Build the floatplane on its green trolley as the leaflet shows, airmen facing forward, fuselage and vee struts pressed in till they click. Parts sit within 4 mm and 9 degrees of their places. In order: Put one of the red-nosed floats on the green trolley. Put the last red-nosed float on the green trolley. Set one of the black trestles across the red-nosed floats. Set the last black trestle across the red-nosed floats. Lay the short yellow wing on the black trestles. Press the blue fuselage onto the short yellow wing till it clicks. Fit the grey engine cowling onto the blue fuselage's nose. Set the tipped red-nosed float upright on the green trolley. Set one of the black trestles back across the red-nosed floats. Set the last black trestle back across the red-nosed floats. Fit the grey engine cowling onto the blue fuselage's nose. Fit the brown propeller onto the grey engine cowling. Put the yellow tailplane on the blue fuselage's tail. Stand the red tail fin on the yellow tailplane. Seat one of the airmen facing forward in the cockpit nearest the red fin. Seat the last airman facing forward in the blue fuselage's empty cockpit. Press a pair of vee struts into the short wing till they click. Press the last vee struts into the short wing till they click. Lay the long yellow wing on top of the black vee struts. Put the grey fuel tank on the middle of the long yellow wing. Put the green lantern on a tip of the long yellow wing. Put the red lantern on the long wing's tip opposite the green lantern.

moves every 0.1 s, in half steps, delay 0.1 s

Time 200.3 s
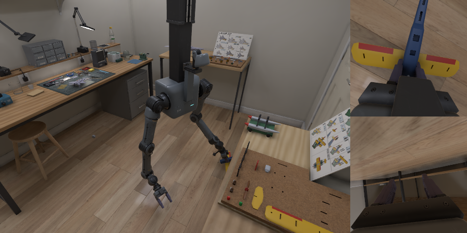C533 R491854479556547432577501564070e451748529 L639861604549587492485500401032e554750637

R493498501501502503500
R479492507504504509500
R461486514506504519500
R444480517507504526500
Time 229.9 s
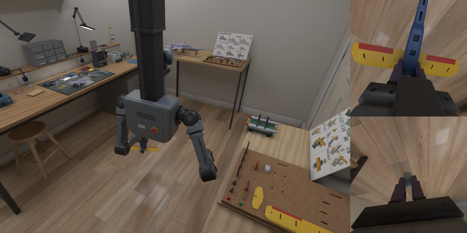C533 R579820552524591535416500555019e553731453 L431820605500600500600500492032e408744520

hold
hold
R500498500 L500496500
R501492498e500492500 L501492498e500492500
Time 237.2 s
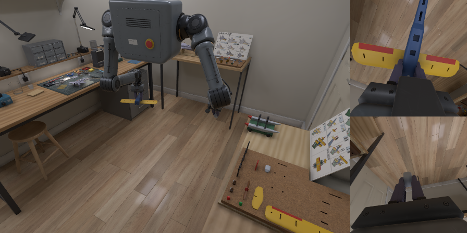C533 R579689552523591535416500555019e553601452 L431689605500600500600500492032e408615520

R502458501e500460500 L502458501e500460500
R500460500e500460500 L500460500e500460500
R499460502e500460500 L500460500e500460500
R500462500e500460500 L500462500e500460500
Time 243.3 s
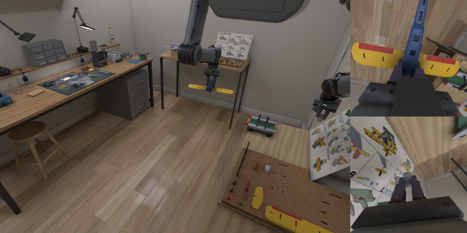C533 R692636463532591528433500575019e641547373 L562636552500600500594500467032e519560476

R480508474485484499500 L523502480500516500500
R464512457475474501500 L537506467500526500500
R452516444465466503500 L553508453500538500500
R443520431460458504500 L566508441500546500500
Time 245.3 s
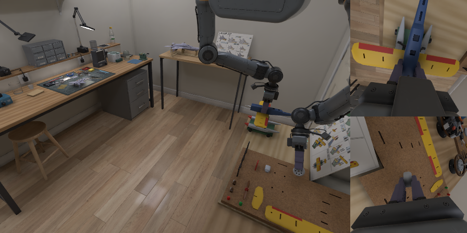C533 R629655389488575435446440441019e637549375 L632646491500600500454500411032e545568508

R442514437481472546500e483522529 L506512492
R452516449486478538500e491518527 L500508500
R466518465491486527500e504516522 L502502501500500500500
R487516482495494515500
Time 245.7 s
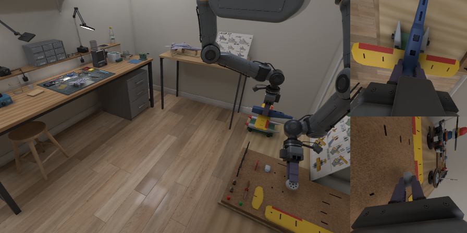C533 R617658377480561423480421442019e634554382 L633648490500600500451500413032e548567507

R496514494497498505500 L502498501
R498508499
hold
R501500498
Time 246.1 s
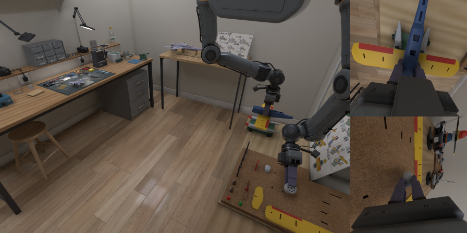C533 R616661375479559422485419443019e636556385 L633648490500600500450500413032e548567507

hold
hold
L500502500
L500506500
L500508500
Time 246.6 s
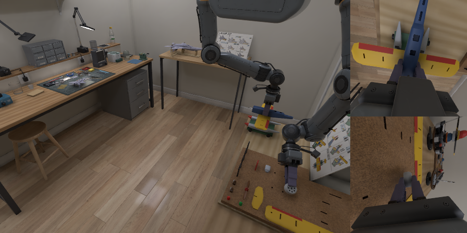C533 R616661375479559422485419443019e636556385 L633648490500600500450500413032e548567507

L500508500
L500510500
L500510500
L500506500
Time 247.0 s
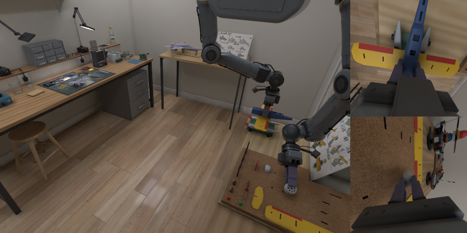C533 R616661375479559422485419443019e636556385 L633650490500600500450500413032e549567507

hold
hold
R500508500 L500502500500500500516
R500514500502500501500
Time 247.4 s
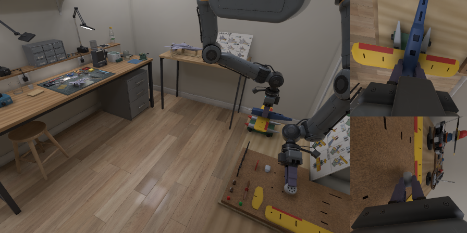C533 R616661375479559422485419443019e636556385 L633651490500600500450500413032e549567508

R500516500
R503514499500500500510
R500508500500500500508
hold
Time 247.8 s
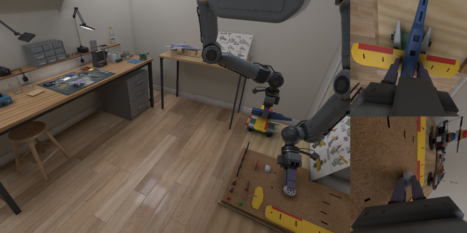C533 R616664375479559422485419443019e637557386 L633652490500600500450500413048e549567508

hold
hold
hold
hold
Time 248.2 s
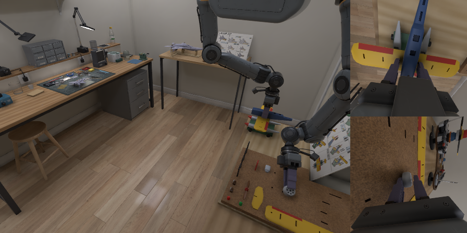C533 R616664375479559422485419443027e638557387 L633652490500600500450500413048e549567508

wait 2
R502500505
R502502510
R503502513
R504502511
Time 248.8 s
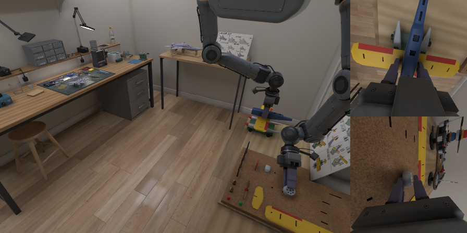C533 R616664376479559422485419443027e637557387 L633652490500600500450500413048e549567508

R502502510
R502502510
R502500510
R504498511
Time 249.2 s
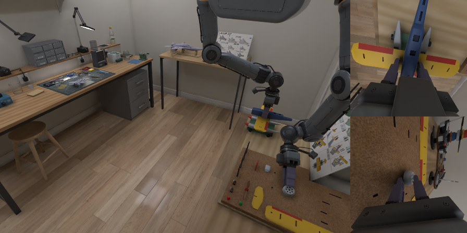C533 R617665378479559422485419443027e637558389 L633652490500600500450500413048e549567508

R504498511
R502500510
hold
hold
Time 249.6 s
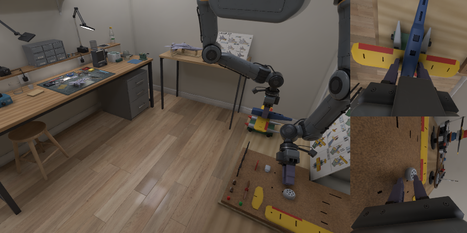C533 R618664381479559422485419443027e637559390 L633652490500600500450500413048e549567508

hold
R504484511 L500480500
R507468526e465498494 L498462499
R512456538e428498495 L496456504
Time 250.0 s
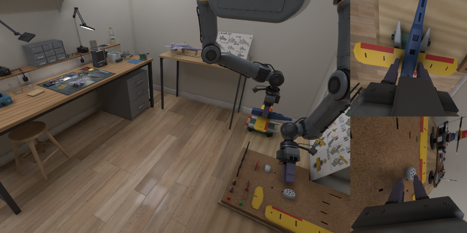C533 R619661384479559422485419443027e633558389 L633647490501600500450500413048e548567507

R519446543500500500500e393498508 L492456507
R527440545e372494523 L481458520
R535430547e376486527 L459462542
R536426543e408482518 L439468563
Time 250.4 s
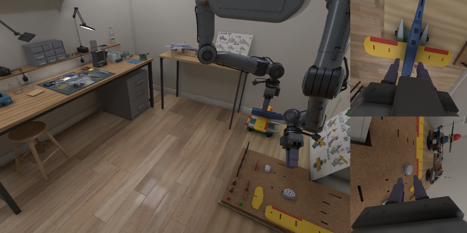C533 R624650392478560423485420442027e615558392 L630639493501600500450500413048e543568507

R532438534e454480493 L431472570
R526456524e488482474 L430474572
R517472515e504488475 L430474572
R508486511e505494485 L434476568
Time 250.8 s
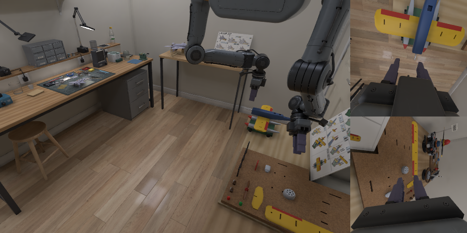C533 R630638400479559422485419443027e602553390 L613631511501600499450500413048e523567505

L449480553
L464486536
L478492522
L489496512
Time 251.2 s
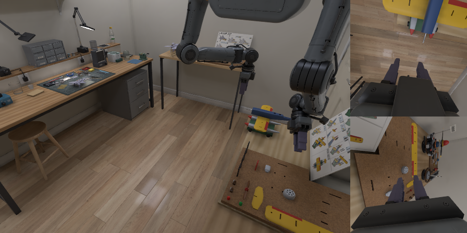C533 R631637400479559422485419443027e602553389 L604628519501600499450500413048e517566500

hold
hold
hold
B497505497
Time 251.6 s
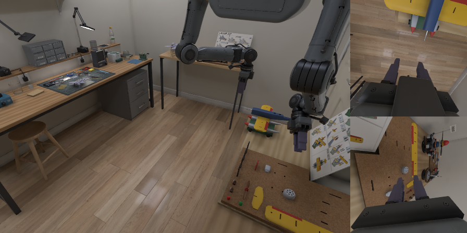C533 R631637400479559422485419443027e602553389 L603628520500600500450500413048e516565499

B492514491
B486524485
B481533479
B476542474
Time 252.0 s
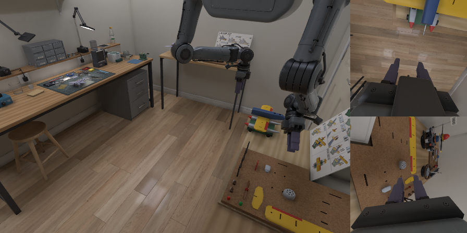C533 R620637400476559423483419443027e594553390 L597628521500600500448500415048e511565502

B473548470
B471552467
B469555466
B469555466
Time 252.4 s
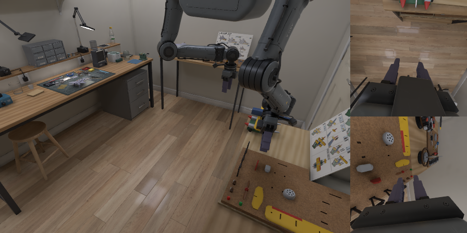C533 R590637401469559426478419445027e565553393 L578628523500600500440500420048e492565513

B470554466
B472550468
B475545472
B479537477
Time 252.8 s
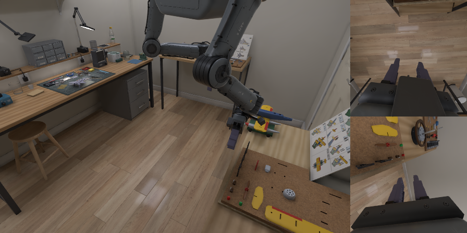C533 R553637406461559430472419448027e524553402 L556628529500600500431500428048e467565530

B484528482
B489519487
B495509494
hold
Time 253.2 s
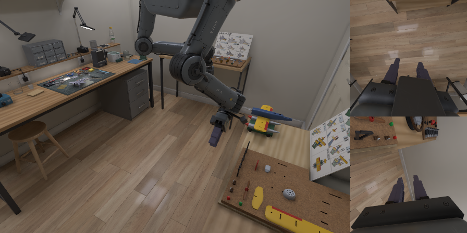C533 R541637409458559431470419449027e512553406 L548628531500600500428500430048e460565535

hold
hold
hold
hold
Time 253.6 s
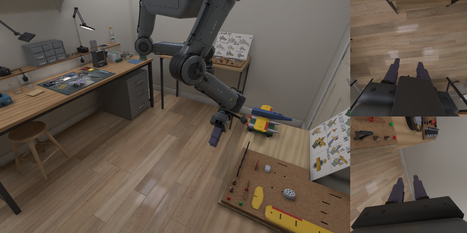C533 R542637408458559431470419449027e512553406 L549628531500600500428500430048e460565535

R513504493498504495529 L514502507500508500500
R527508487495510488500 L530506515500518500500
R548512475488518478500 L555508523500528500500
R561518468485526472500 L571510533500538500500
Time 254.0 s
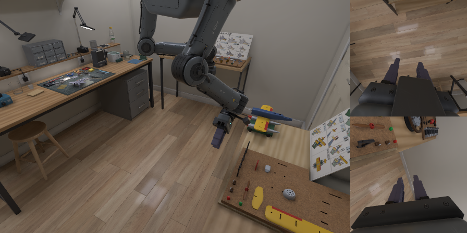C533 R547639405458560432458420456037e515554404 L555629535500600500420500440048e467567535

R578522461483530467500 L586512539500548500500
R587524457480534463500 L594516545500554500500
R591526454480536461500 L597516547501554498500
R591526454481536461500 L596514546501554498500
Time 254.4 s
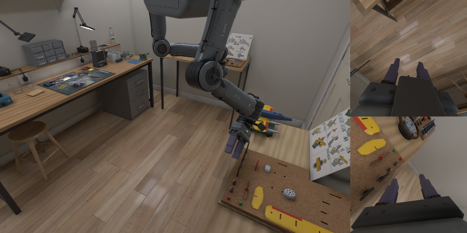C533 R563643397457561433433429478056e525557402 L573632543500600500404500471048e483568537

R589526453481536461500 L594514545500554500500
R588526455480536461500 L596516544500554500500
R590526456480536461500 L592516544500552500500
R590526456480536463500 L582514541500546500500
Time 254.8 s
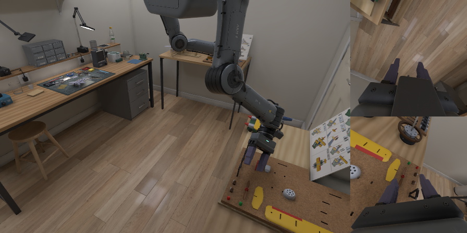C533 R583649387457563435413452510056e540559398 L594636553500600500401500512048e507563549

R589526453480536463500 L567510532500536500500
R588524455480536463500 L546508523500528500500
R582524458481534466500 L526506515500518500500
R573522463484530470500 L513502509501508498500
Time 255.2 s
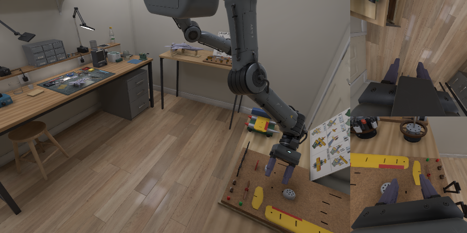C533 R603655376457565438411480541056e559559399 L607638559499600500408499538048e526551557

R557520471488524476500
R538520479491516482500 L500502500500500500500
R521518490496508491500
R509514496497502496500
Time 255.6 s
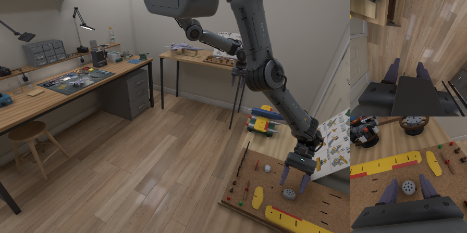C533 R614660370457567439418499557056e576558404 L609638560500600500408500540048e529549558

hold
hold
hold
hold
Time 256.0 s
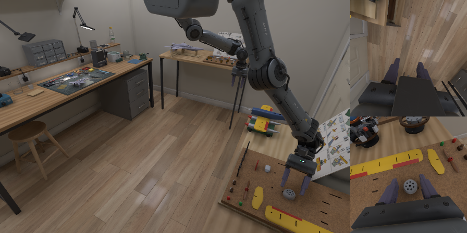C533 R615661370458567438418500557056e577557405 L609638560500600500408500540048e529549558

R499512502
R499524502502502501500
R501528503
R502524501501500498500
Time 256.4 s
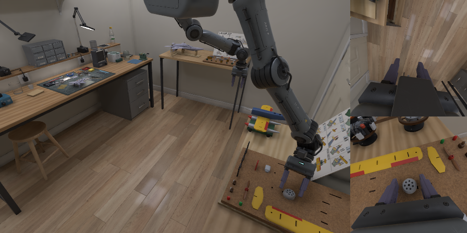C533 R614665370457567439418499557056e583557410 L609638560500600500408500540048e529549558

R500518500
R500512500
hold
hold
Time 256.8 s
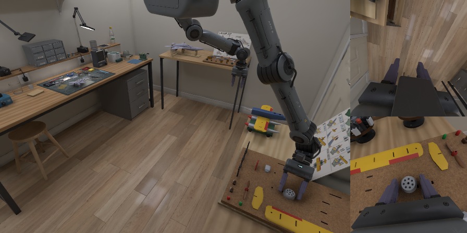C533 R615668371458567439418500557056e588556415 L609638560500600500408500540048e529549558

hold
R498500499500500500460
R500500500500500500460
R498500499500500500460
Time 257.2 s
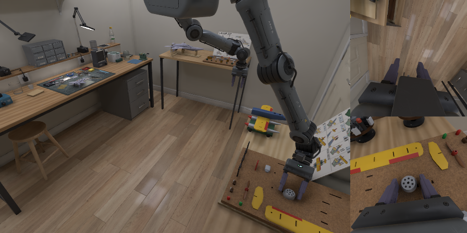C533 R615668370458567439418500557056e588556415 L609638560500600500408500540048e529549558

R500500500
R500500500500500500460
R502500501500500500490
R500500500500500500490
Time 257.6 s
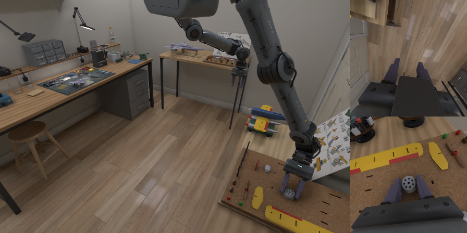C533 R615668370458567439418500557041e588556415 L609638560500600500408500540048e529549558

R500500500500500500490
hold
hold
hold
hold
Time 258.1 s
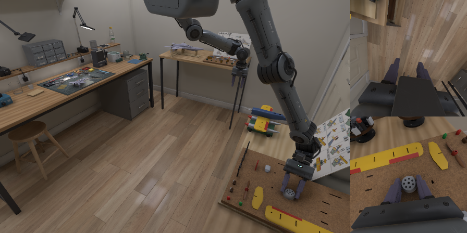C533 R615668370458567439418500557041e588556415 L609638560500600500408500540048e529549558

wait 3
R501500498
hold
hold
R500500500
hold
R500498500
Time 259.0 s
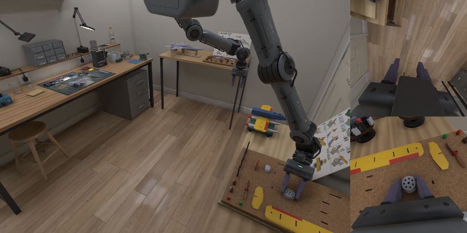C533 R615668370458567439418500557041e588556415 L609638560500600500408500540048e529549558

R500484504e469504460
R498466508499502497500e441506434
R495456524496504489500e424506437
R490456551497506480500e416508453
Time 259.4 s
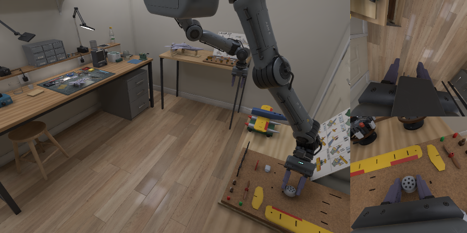C533 R615663372459568439418502558041e581557407 L609638560500600500408500540048e529549558

R484462575495510470500
R482470589494514463500 L499500502
R480476602496516460500
R481480609497518458500
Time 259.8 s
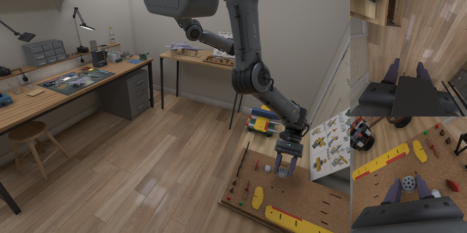C533 R611654392474575439428527564041e559559399 L609638560500600500408500540048e529549558

R483482610498520459500
R483484610501520458500
R482486607503518459500
R482486607505518460500
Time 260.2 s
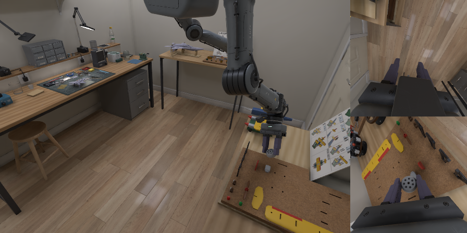C533 R608651413488580441448545572041e554559398 L609638560500600500408500540048e529549558

R483488608505520460500
R483490608507520459500
R481492609509520460500
R481492609511520461500
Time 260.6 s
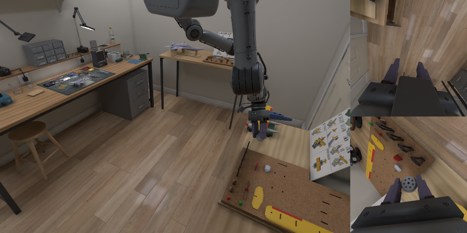C533 R604648438506584445475554580041e559559398 L609638560500600500408500540048e529549558

R483494610511520461500
R481498609513520462500
R479500608514520462500
R479500608517520462500
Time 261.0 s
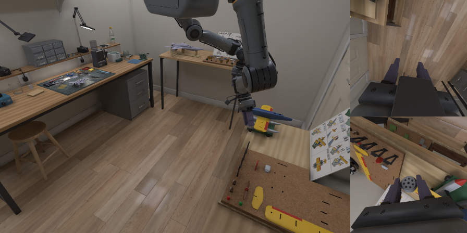C533 R600647462524584451505550587041e572560408 L609638560500600500408500540048e529549558

R481504609519520463500
R481506609520520465500
R482508612523520464500
R487510610525520463500
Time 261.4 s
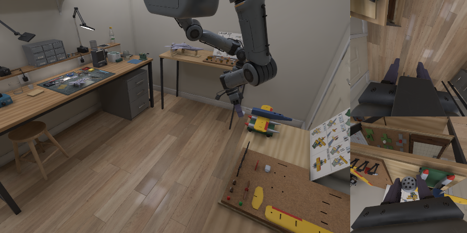C533 R596648486541581457531532590041e580562428 L609638560500600500408500540048e529549558

R500510598526518466500
R518508579524516470500
R537506546518512478500
R549504514511506488500
